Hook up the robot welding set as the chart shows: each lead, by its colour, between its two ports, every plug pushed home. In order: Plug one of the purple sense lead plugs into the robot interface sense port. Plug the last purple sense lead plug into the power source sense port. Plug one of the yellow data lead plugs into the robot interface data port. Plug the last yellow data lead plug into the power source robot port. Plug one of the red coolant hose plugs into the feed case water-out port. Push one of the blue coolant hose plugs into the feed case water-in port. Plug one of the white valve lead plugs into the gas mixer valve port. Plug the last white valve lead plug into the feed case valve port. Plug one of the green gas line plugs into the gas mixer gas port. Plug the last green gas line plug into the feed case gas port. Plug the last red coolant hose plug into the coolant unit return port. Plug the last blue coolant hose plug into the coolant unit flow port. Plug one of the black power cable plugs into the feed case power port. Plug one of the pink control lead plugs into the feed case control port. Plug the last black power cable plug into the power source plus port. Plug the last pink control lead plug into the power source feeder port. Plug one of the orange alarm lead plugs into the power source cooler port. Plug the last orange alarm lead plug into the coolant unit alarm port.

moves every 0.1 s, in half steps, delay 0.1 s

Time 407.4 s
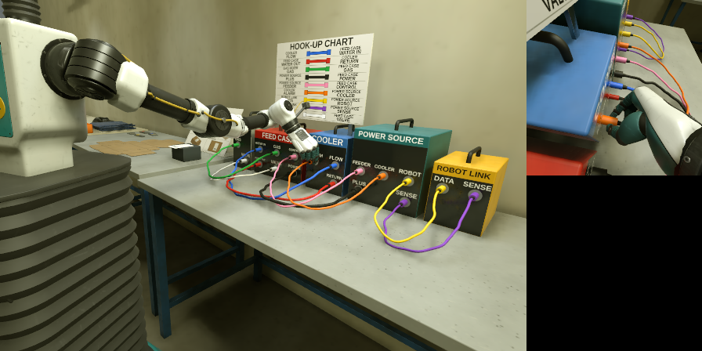C516 R550562530526588541559519421003t514535624i515561626m506545562r490544556l478542551e462521477

R496496498
R493496491
R491498489
R493496489
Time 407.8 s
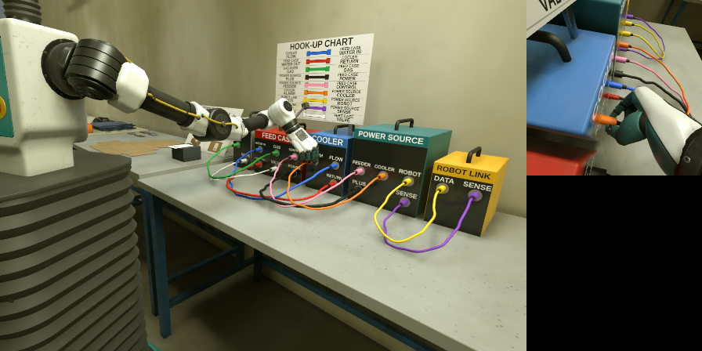C516 R549562529526587542559519422003t516534624i515560626m506545562r490544556l478542551e462525475

hold
hold
R502492504
R508490515
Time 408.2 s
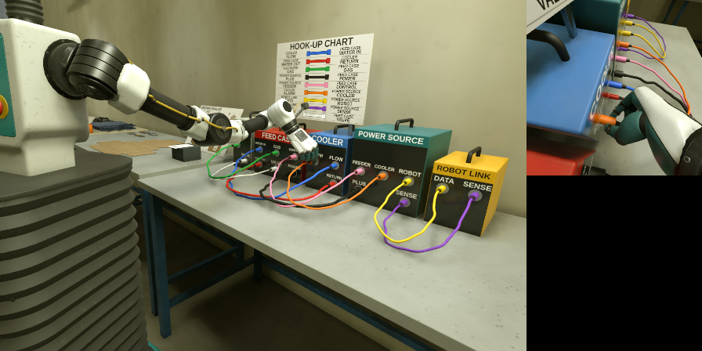C516 R549562529526587542560520422004t517534624i516560626m506545562r490544556l478542551e462527474

R510490519
R508490519
R508492517
R506494515t504526489i505472487
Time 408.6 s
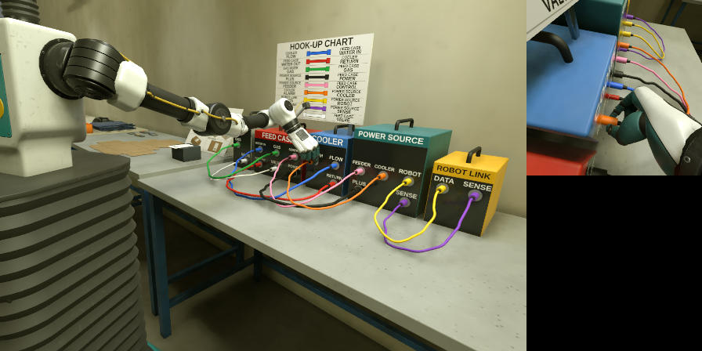C516 R550562530526588541559519421003t514535624i515561626m506545562r490544556l478542551e463520477

R504496504t502509497i502490497
R499498494t502498500i500501500
R495498491t503496501i499502500
R495498493t503494500i499504499
